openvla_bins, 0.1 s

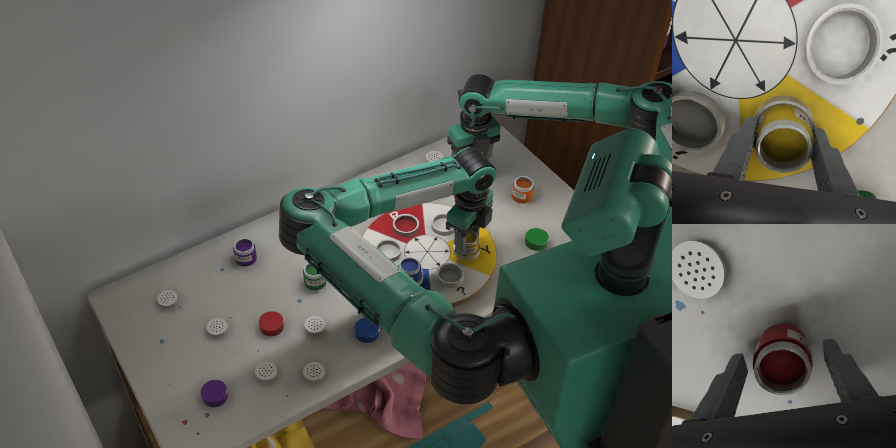R 317 -138 2079, 4 68 73, 93 -30 23, 68. L 282 36 1902, 5 68 73, 61 -60 52, 47. Base. Camera 1465, -4 -68 -73

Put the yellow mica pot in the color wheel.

128 128 128 128 128 128 158 128 128 128 128 128 128 85 128 128 128
